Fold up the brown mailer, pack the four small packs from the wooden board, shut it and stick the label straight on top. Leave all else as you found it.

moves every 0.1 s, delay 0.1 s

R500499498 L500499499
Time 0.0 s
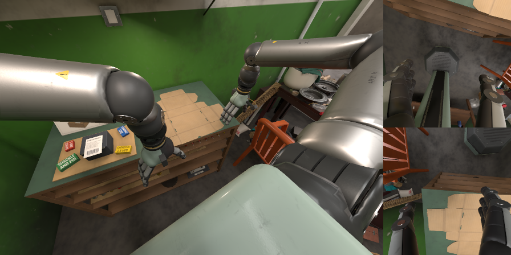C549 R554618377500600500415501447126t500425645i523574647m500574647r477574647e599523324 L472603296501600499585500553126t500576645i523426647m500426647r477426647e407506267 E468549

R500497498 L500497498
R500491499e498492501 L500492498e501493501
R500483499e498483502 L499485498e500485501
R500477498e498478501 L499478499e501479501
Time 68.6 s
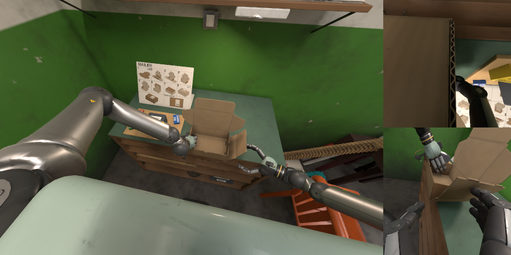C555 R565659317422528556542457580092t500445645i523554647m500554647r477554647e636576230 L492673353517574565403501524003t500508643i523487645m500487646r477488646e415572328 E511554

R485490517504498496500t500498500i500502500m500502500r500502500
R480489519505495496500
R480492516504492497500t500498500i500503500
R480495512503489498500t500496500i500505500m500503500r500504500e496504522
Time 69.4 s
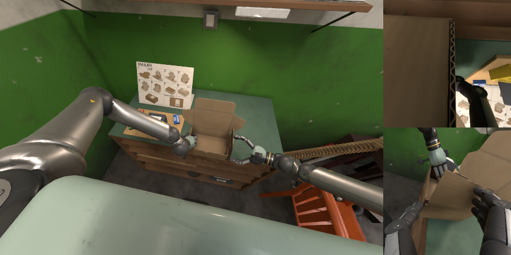C555 R552655327415527545526447581100t500440645i523560647m500558647r477559647e633579241 L492673353516574565403501523003t500508643i523487645m500487646r477488646e415572327 E511554

R484498504499508491500t500502500m500499500r500500499
R485497504495509483500t500501500i500499501m500501500r500501500
R487498503491507476500t500510501i500494501m500496500r500497500
R488499502490505473500t500521501i500488502m500490501r500490501
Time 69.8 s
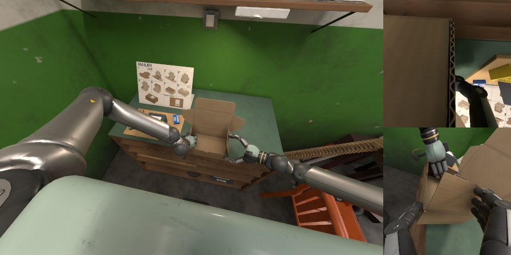C555 R545655329424540552525445580099t500441645i523559646m500557647r477558647e634578242 L492673353516574565403501523003t500508643i523487645m500487646r477488646e415573328 E511554

R489500502491504473500t500532498i500482501m500484500r500484501
R490501502493504473500t500530498i500483501m500486501r500486501
R491502503493503473500t500526496i500484500m500488500r500488500e486496545
R492503503492503471500t500516497i500488499m500492499r500492499e476495561 Lm500513494r500511495
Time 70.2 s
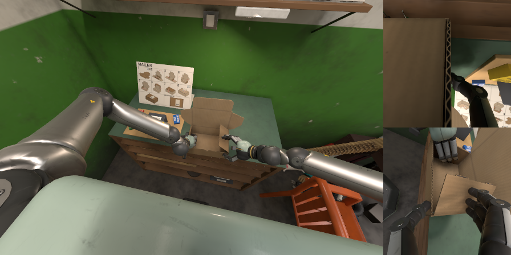C555 R542656329451572549510448585065t500461645i523547647m500544647r477544648e633574250 L492673354516574566403501523003t500509643i523486645m500488646r477490646e415573327 E511554

R492504504491503469500t500510498
R492505504491502469500t500502499i500498499m500499499r500501499
R493506504491502469500t500498500i500497500m500499500r500499500e429493581
R494506503491502471500t500491501i500501500m500502500r500502500e423485573
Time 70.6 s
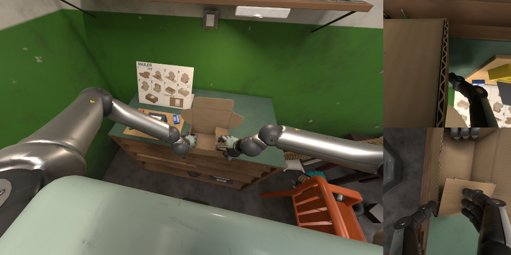C555 R540657329488591540492459591050t500469644i523538646m500537647r477537647e618572278 L492673354516574566403501522003t500509643i523486645m500488646r477489646e415573327 E511554

R497507502492502475500t500486501i500506500m500506500r500505500e427480557
R500505500494501484500t500482500i500511500m500509500r500509500e451484533
Rt500487500i500513500m500509500r500509500e479494512 L501505496
Rt500493500i500511500
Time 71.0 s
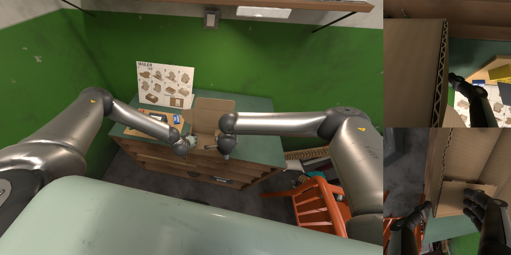C555 R540660330520593531482472594068t500457645i523542646m500542647r477542647e592566300 L493673353516573566403501523003t500509643i523486645m500488646r477489646e417573327 E511554

Rt500498500i500507500
hold
R500500500
R501500500500500499500t500498500i500502500m500503500r500502500
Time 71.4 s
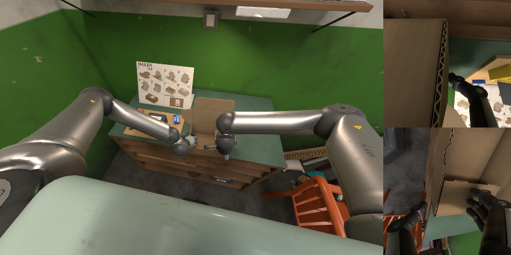C555 R540660330521593531482473595079t500450645i523553646m500547647r477548647e590566301 L492673353516573566403501523003t500509643i523486645m500488646r477489646e416573327 E511554

R502500501500498499500i500501500e499494502
R503500501499496499500t500497500m500503500r500503500e499491502
R504500502498496498500t500496500i500501501m500503500r500504500e500492502
R504501502498495498500m500503500e500491502
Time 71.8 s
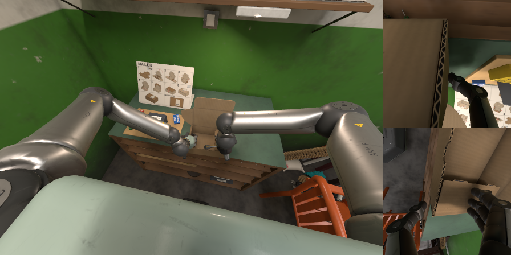C555 R541660331521593531479473594083t500449645i523554646m500550647r477549647e590563302 L492673353516573566403501523003t500509643i523486645m500488646r477489646e416573327 E511554

R505501502498494498500t500495500i500503501m500505500r500505500e500489502
R505500501499494499500t500497500i500501500m500503500r500502500e501491500
R505500500500493498500t500495500i500503500m500505500r500505500e502490501
R505500499500492498500t500497500i500501500m500502500r500502500e501492500
